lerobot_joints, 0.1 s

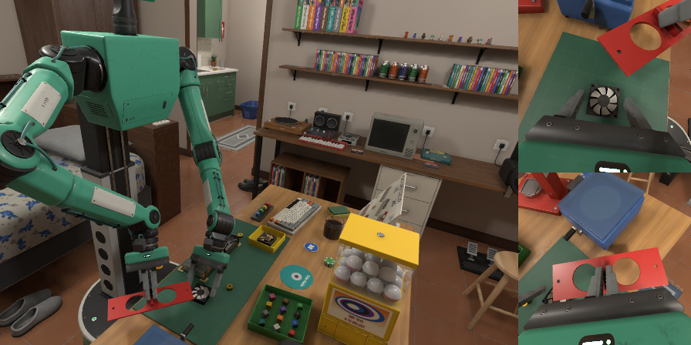R joints 70 51 -128 110 -161 70 137, 471 -365 101, 43 -36 -83, -65 -76 0, 7. L joints 29 -11 -53 51 44 -51 131, 533 -224 35, 6 -58 -81, -100 -9 0, 76. Torso joints 846. Camera 963 -807 773, -38 83 -41, 89 45 8
{"right_j1.pos": 70.1, "right_j2.pos": 50.5, "right_j3.pos": -128.3, "right_j4.pos": 110.3, "right_j5.pos": -161.2, "right_j6.pos": 70.5, "right_j7.pos": 137.0, "right_grip.pos": 6, "left_j1.pos": 29.5, "left_j2.pos": -10.6, "left_j3.pos": -52.6, "left_j4.pos": 51.5, "left_j5.pos": 44.2, "left_j6.pos": -51.3, "left_j7.pos": 131.2, "left_grip.pos": 69, "t1.pos": 846.4}

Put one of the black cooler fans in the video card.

{"right_j1.pos": 70.1, "right_j2.pos": 50.5, "right_j3.pos": -128.3, "right_j4.pos": 110.4, "right_j5.pos": -161.2, "right_j6.pos": 70.5, "right_j7.pos": 137.0, "right_grip.pos": 0, "left_j1.pos": 30.3, "left_j2.pos": -10.4, "left_j3.pos": -55.1, "left_j4.pos": 49.3, "left_j5.pos": 46.0, "left_j6.pos": -48.5, "left_j7.pos": 131.5, "left_grip.pos": 69, "t1.pos": 846.5}
